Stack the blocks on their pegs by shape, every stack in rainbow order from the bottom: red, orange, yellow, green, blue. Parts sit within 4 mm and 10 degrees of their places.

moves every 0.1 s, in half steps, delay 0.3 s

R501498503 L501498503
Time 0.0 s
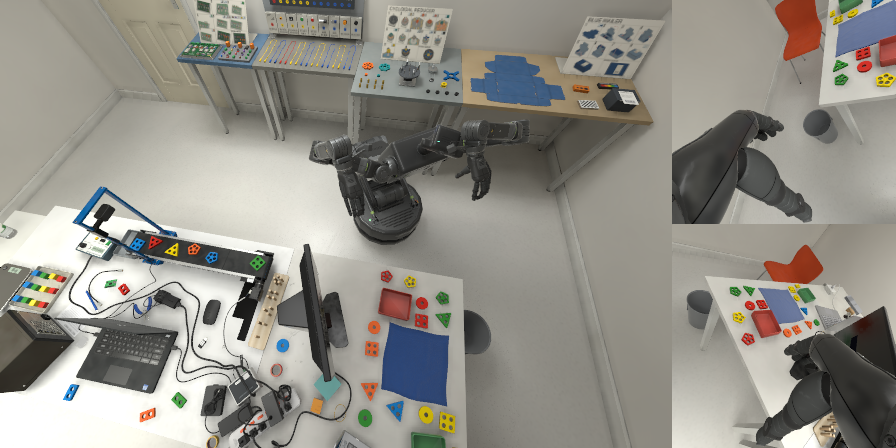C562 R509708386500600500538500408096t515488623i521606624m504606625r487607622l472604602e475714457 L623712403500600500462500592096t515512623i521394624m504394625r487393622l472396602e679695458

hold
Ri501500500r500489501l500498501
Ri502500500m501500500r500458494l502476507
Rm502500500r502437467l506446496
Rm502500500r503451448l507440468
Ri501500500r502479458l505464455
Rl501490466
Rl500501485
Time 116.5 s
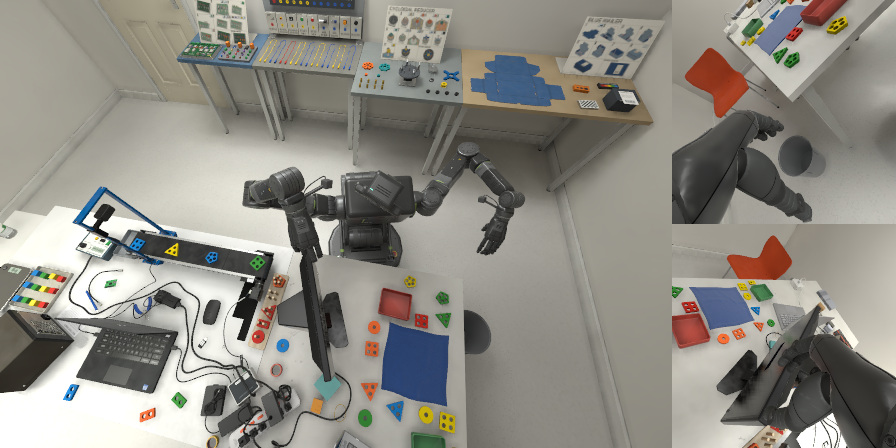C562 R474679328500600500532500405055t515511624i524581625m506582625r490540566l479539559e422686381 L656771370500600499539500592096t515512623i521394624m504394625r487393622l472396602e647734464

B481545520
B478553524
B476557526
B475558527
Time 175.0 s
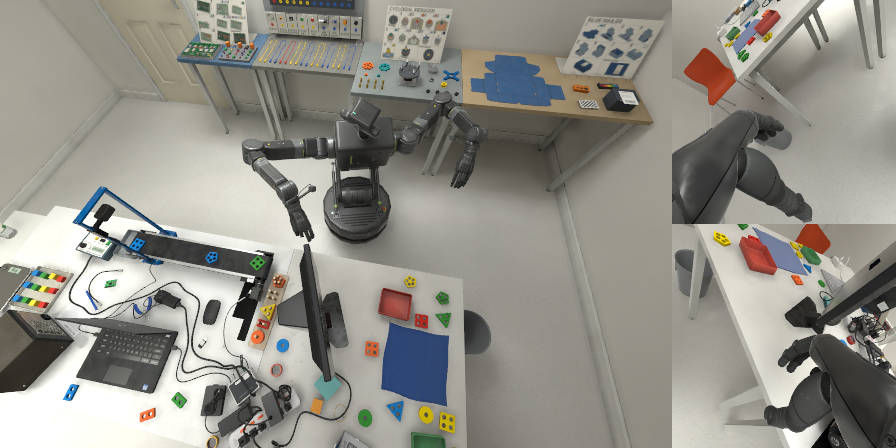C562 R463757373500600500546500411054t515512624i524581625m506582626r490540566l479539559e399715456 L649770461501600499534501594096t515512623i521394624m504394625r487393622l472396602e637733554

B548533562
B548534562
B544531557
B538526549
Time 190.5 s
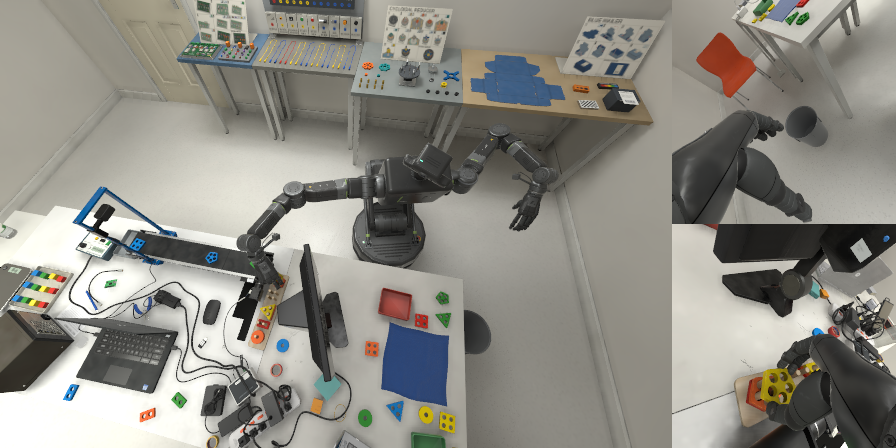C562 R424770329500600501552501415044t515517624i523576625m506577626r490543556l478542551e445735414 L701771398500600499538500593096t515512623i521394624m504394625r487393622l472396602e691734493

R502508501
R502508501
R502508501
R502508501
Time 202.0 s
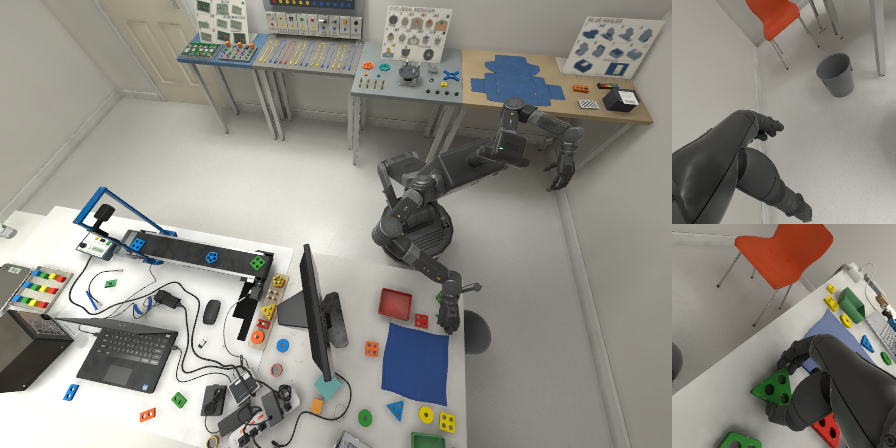C562 R603785286500600499506499400045t515517624i525578625m506577625r490540563l479539557e539722359 L764771454500600500505500600096t515512623i521394624m504394625r487393622l472396602e724734540

R499496502t500516497m501492498r500500497l500500498
R499484502
R494470500502500501500
R474460494502498501500r499501498l500501499
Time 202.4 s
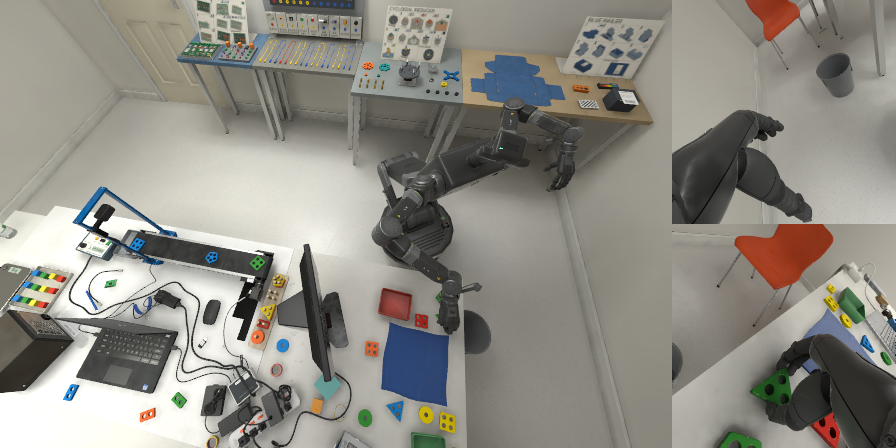C562 R603785286500600499506499400044t515517624i524576625m505575625r491540560l479540554e539722360 L764771454500600500505500600096t515512623i521394624m504394625r487393622l472396602e724734540

R452456490500494500500
R431456484501488498500
R415456481500484500500r500502499l500501499
R410458479500482500500
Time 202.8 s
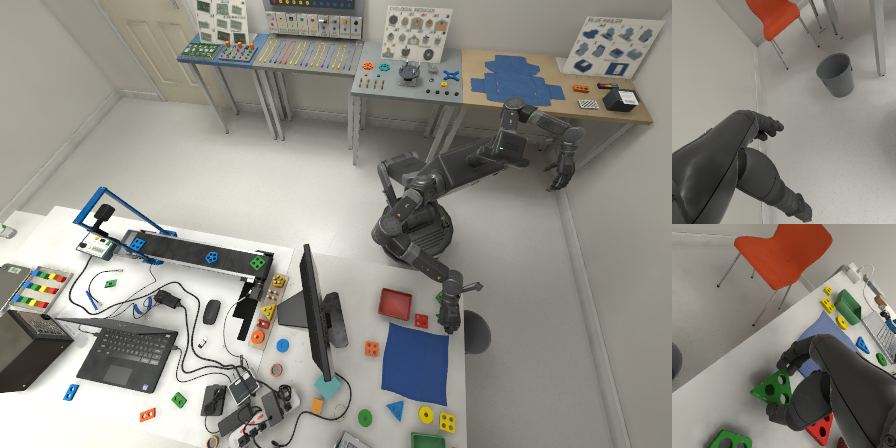C562 R599779286500600500507500400044t515517624i524576625m506576625r490540557l479540552e536721362 L764771454500600500505500600096t515512623i521394624m504394625r487393622l472396602e724734540

R410460479500480500500e470518527
R412462479500480500500e477518521
R410464479500480500500e485510516
R410464479499480502500e493502508
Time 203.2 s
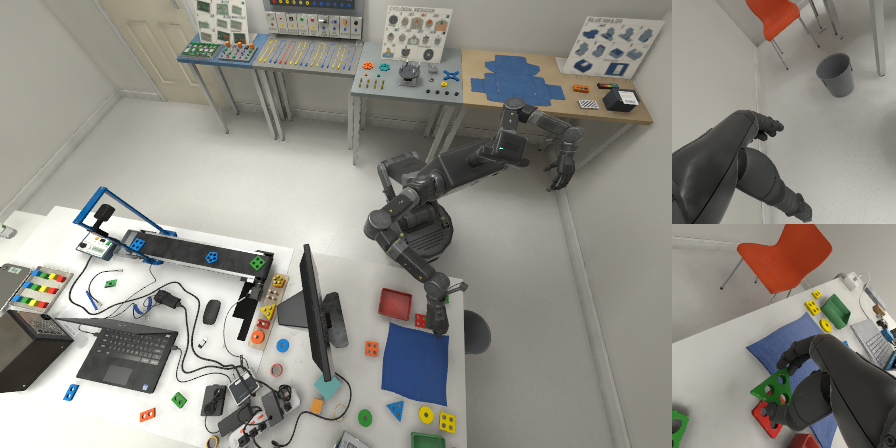C562 R582770281500600501519500402044t515517624i524576625m506576625r490542556l478541551e529724369 L764771454500600500505500600096t515512623i521394624m504394625r487393622l472396602e724734540

R410464479499480502500e499500504
R415466481500484500500e504498495
R425470482500488500500
R443478487499490502500
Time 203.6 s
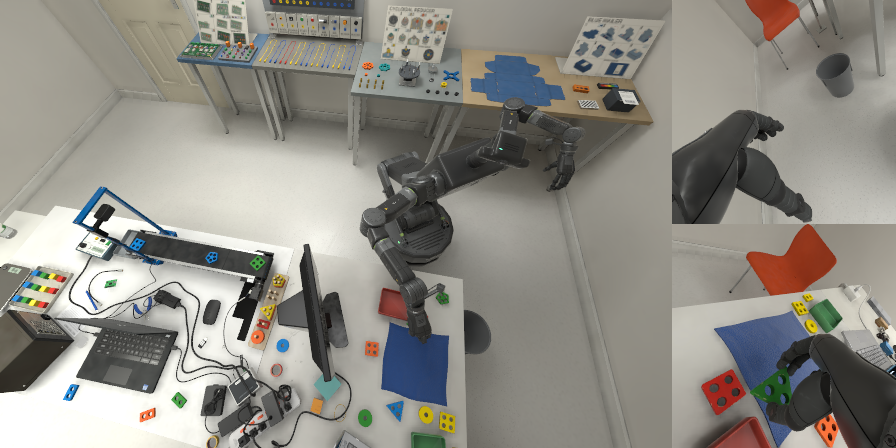C562 R562763276500600501534500406044t515517624i524576625m506576625r490542556l478542551e527725371 L764771454500600500505500600096t515512623i521394624m504394625r487393622l472396602e724734540

R460484491
R480490497499498502500
R494494498
hold
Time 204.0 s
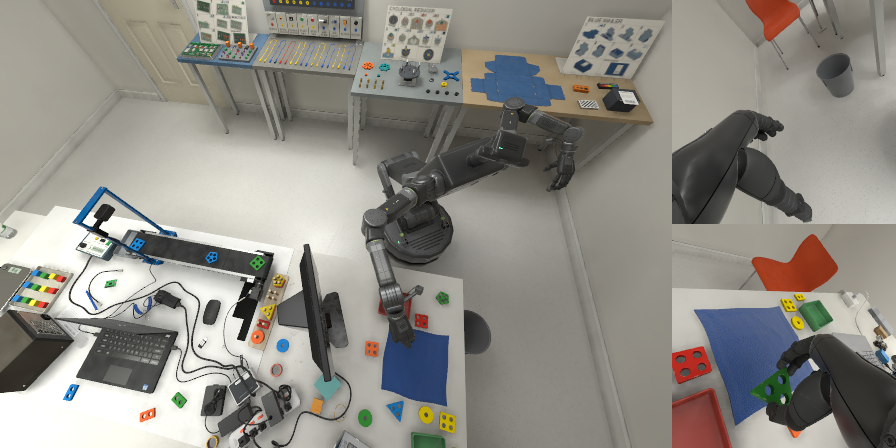C562 R547757273500600501542500409044t515517624i524576625m506576625r490542556l478542551e529724369 L764771454500600500505500600096t515512623i521394624m504394625r487393622l472396602e724733540

hold
hold
hold
B498502496
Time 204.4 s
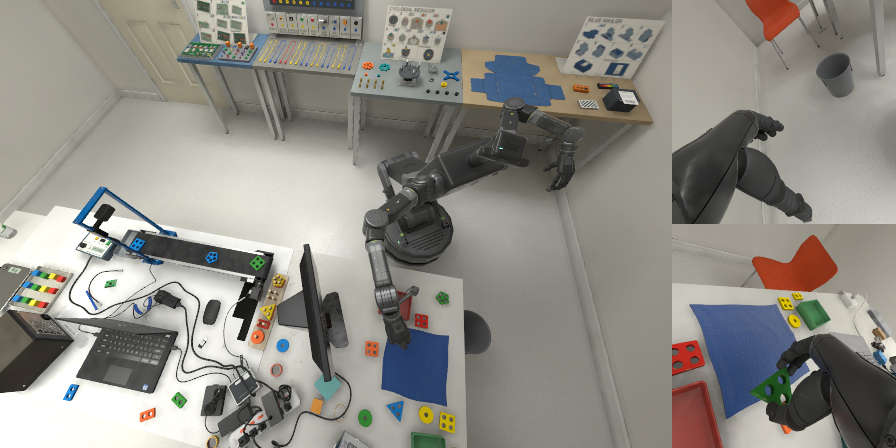C562 R546757272500600500542500409044t515517624i524576625m506576625r490542556l478542551e530724368 L764771454500600500505500600096t515512623i521394624m504394625r487393622l472396602e724733540

B493507484
B487515467
R501492509498500499500 B481523451
B476529440
B474531435
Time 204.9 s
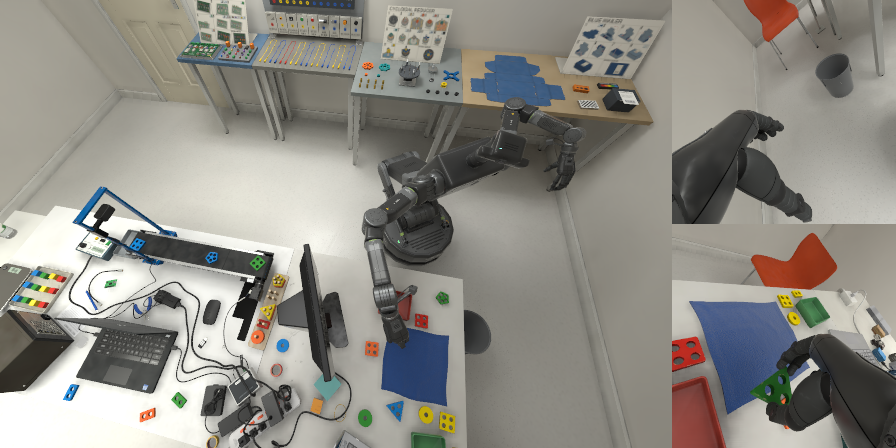C562 R541758277500600501539501408044t515517624i524576625m506576625r490542556l478542551e527724377 L765771452500600500508500600096t515512623i521394624m504394625r487393622l472396602e729734539

B474532434
B476529439
B480523450
B486516465
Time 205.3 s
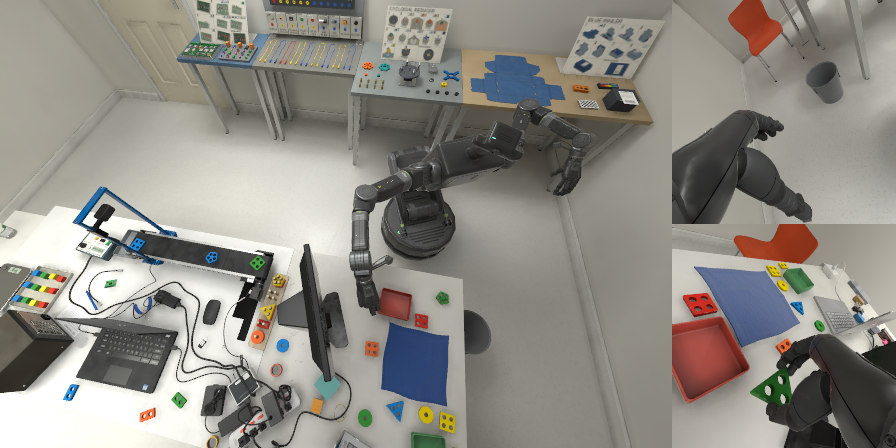C562 R516757311500600500522500402044t515517624i524576625m506576625r490542556l478542551e520724414 L768771443500600499526501597096t515512623i521394624m504394625r487393622l472396602e749734534

B493508483
B497499488
B497489477
B493481460
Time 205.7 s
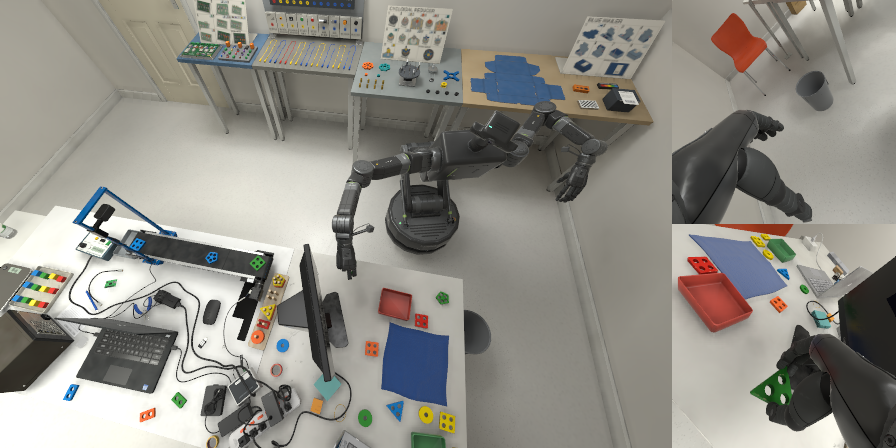C562 R503756339500600499509499400044t515517624i524576625m506575625r490542556l478542551e519724435 L770771435500600499539501592096t515512623i521394624m504394625r487393622l472396602e761733529

B490476450
B490476450
B492482461
R505496498 B496491480
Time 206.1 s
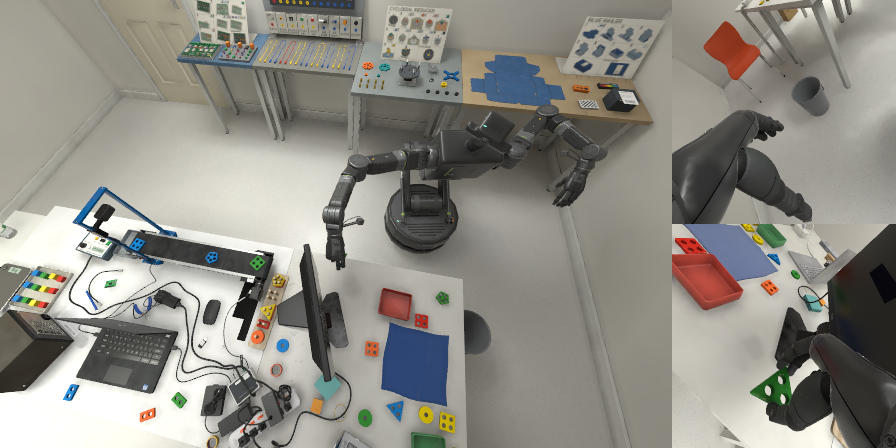C562 R485757352500600500501500400044t515517624i524576625m506576625r490542556l478542551e507724451 L759771426500600500546500589096t515512623i521394624m504394625r487393622l472396602e757734520

B500495497
B503490507
B505480511
B506470514
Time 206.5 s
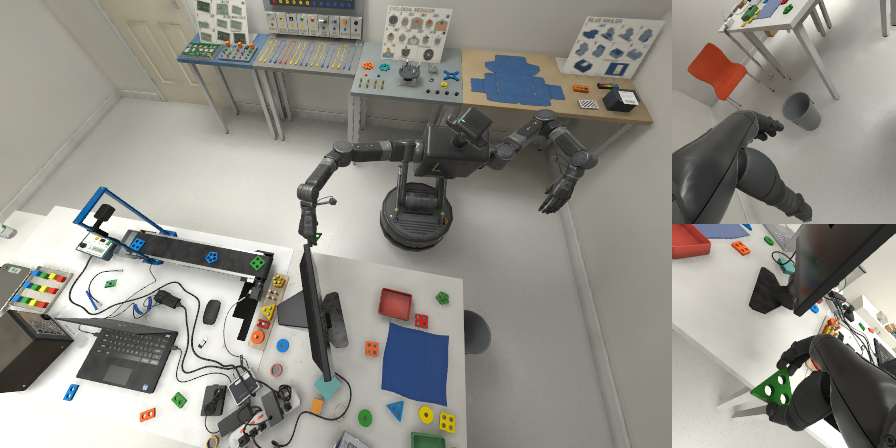C562 R465757372501600500491500400044t514517624i524576625m506576625r490542556l478542551e499724463 L745770420500600499554500584096t515512623i521394624m504394625r487393622l472396602e753733514

B507462518
B509453522
B511447525
B513442528
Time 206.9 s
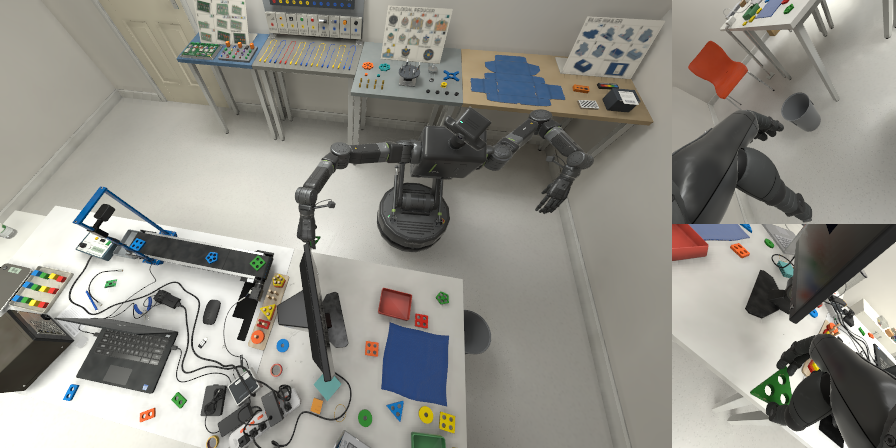C562 R459757364500600500495500400044t514517624i524576625m506576625r490542556l478542551e489724456 L737771423500600499551500586096t515512623i521394624m504394625r487393622l472396602e741733518

B514439530
B514435531
Ri498491498 B514433532
B515432533
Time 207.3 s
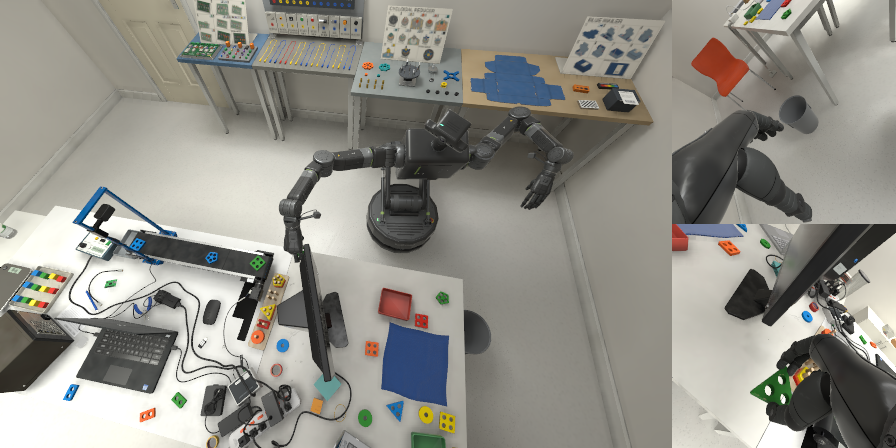C562 R448757349500600500503500400044t514517624i524576625m506576625r490542556l478542551e468724442 L720771429500600499545501590096t515512623i521394624m504394625r487393622l472396602e713733524

Rm502493499 B515433533
B514435532
B513439529
B512442527
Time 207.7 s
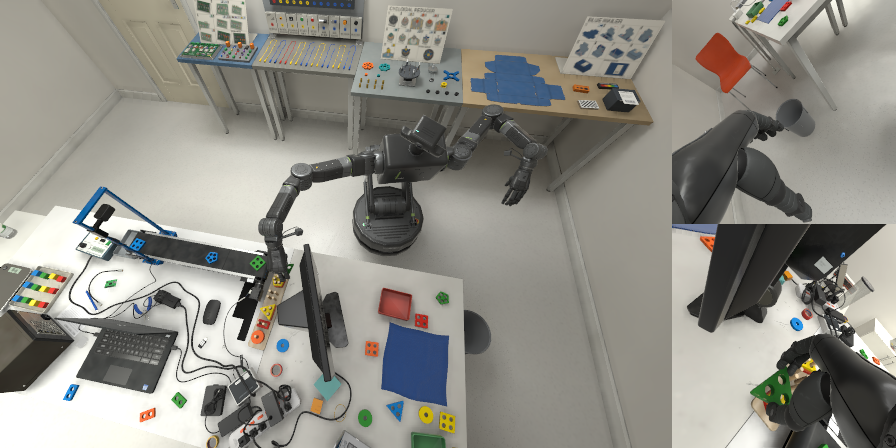C562 R433757329500600500512500401044t514516624i524576625m506575625r490542556l478542551e444724423 L697771434500600499536501593096t515512623i521394624m504394625r487393622l472396602e681734529

B511448525
B510456522
B508464517
B505472513
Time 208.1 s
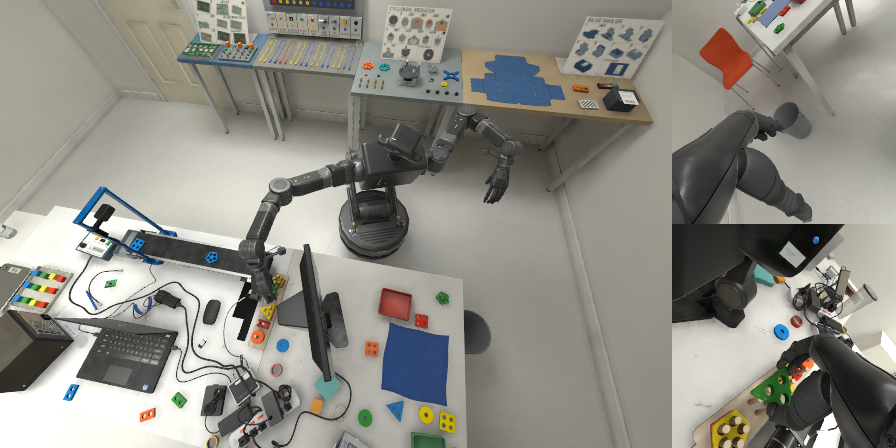C562 R422757309500600500521500402044t514517624i525576625m507576626r490542556l478542551e426724405 L675771437500600500527500596096t515512623i521394624m504394625r487393622l472396602e652734530

B503481509
B502491505
hold
hold
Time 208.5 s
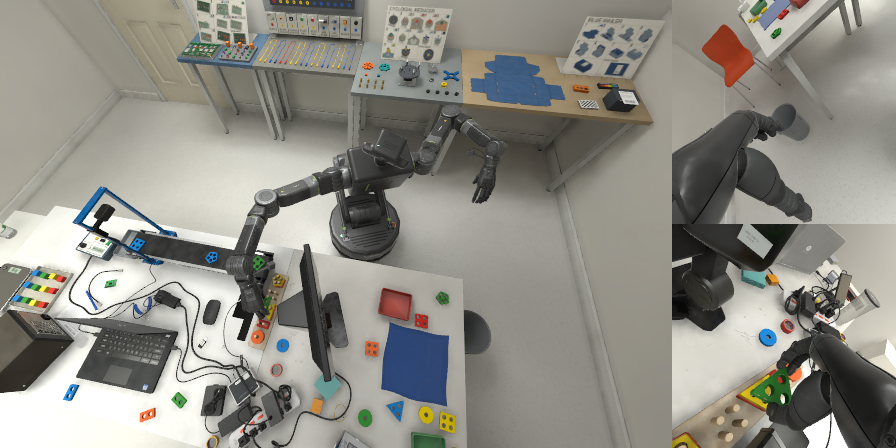C562 R416757297500600500526500403044t514517624i525576625m507576626r490542556l478542551e417724395 L663771438500600500523500597096t515512623i521394624m504394625r487393622l472396602e638734529

hold
hold
hold
hold
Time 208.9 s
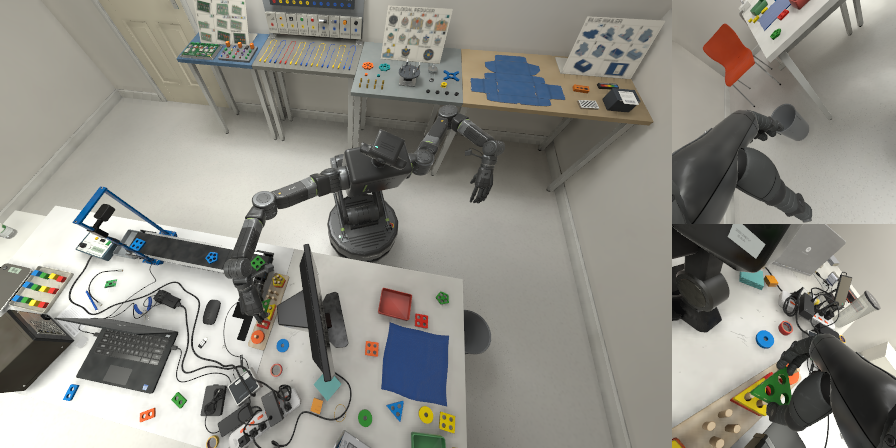C562 R417757297500600500526500403044t514517624i525576625m507576626r490542556l478542551e417724394 L663771438500600499522500598096t515512623i521394624m504394625r487393622l472396602e638734529

hold
R502522501t502516498i497491499
R501544498
R501552498
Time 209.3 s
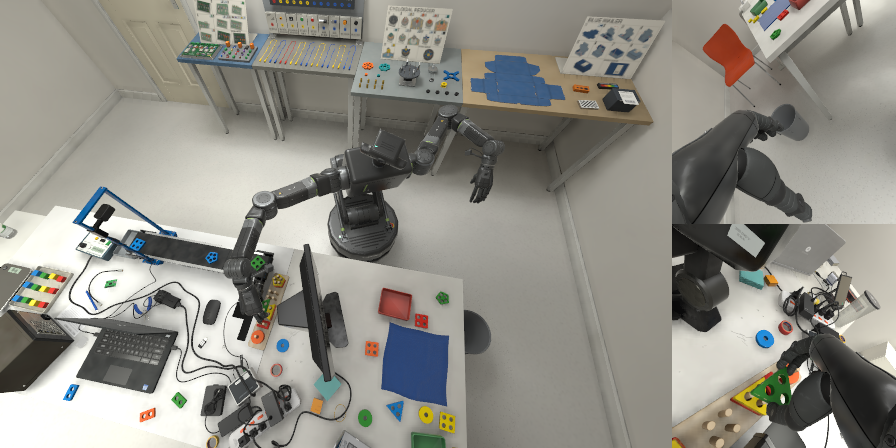C562 R416757296500600500526500403044t514517624i525576625m507576626r490542556l478542551e417724394 L662771438500600500522500598096t515512623i521394624m504394625r487393622l472396602e637733529

R501540498
R502522501
R502504501
hold
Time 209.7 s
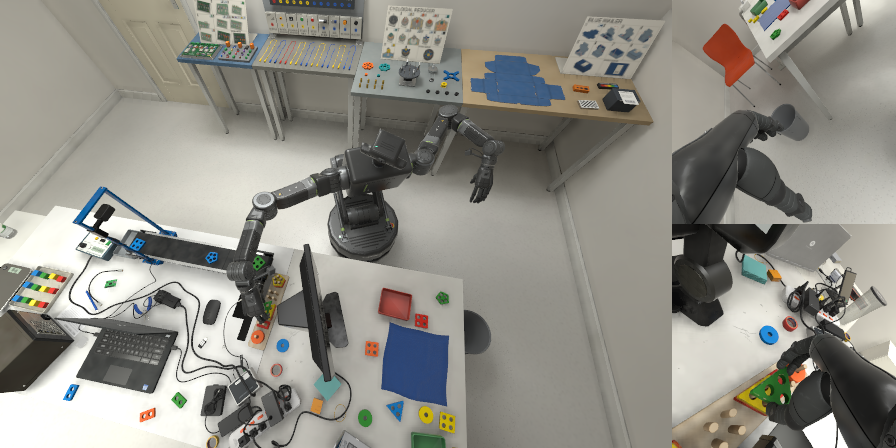C562 R416766296500600500526500403045t515517624i524576625m507576626r490542556l478542551e416727395 L662771438500600500522500598096t515512623i521394624m504394625r487393622l472396602e637733529

hold
R500498500
R498500499500502500500
R499504497
R500506500
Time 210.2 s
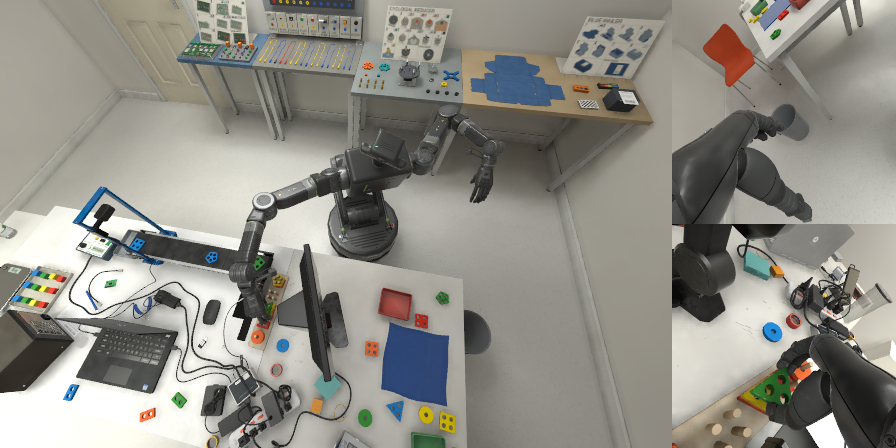C562 R416768296500600500526500403045t515517624i524576625m507576626r490542556l478542551e416727395 L662771438500600500522500598096t515512623i521394624m504394625r487393622l472396602e637733529

R502506501
R501506503
R499508502
R500508500
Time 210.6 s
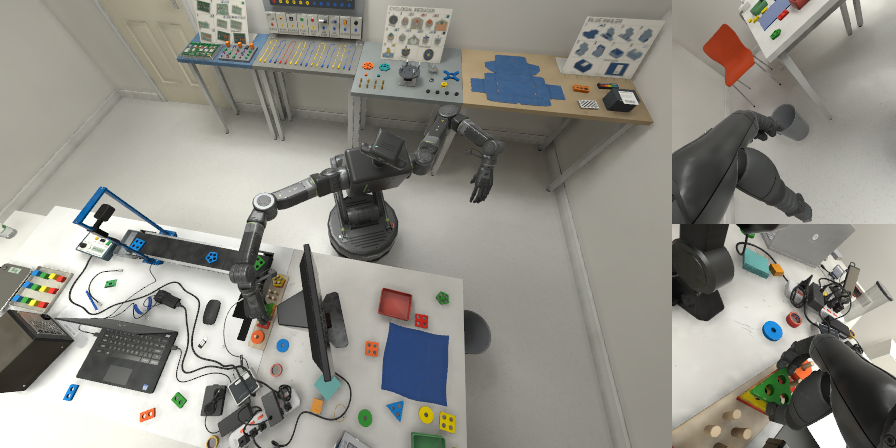C562 R416770295500600500525500403045t515517624i524576625m507576626r490542556l478542551e416727395 L662771438500600500522500598096t515512623i521394624m504394625r487393622l472396602e637733529

R502508501
R502508501
R499508502
R499508502
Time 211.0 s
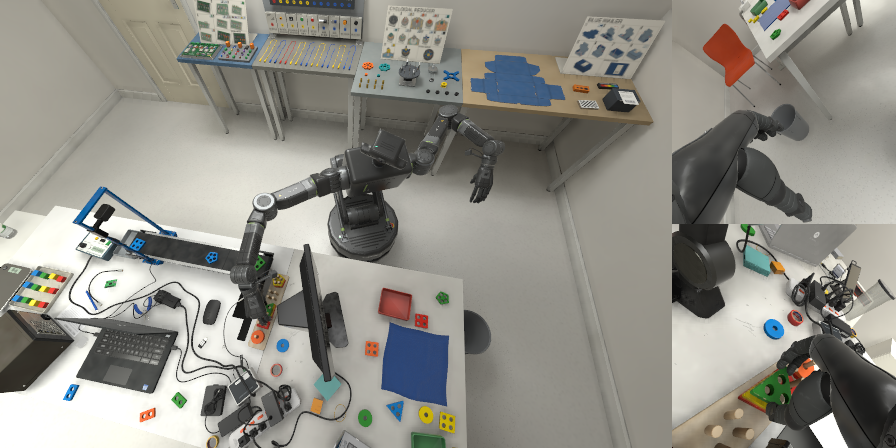C562 R416772295500600500525500403045t515517624i524576625m507576626r490542556l478542551e415728395 L662771438500600500522500598096t515512623i521394624m504394625r487393622l472396602e637733529

R501508503
R502506501
R502504501
hold
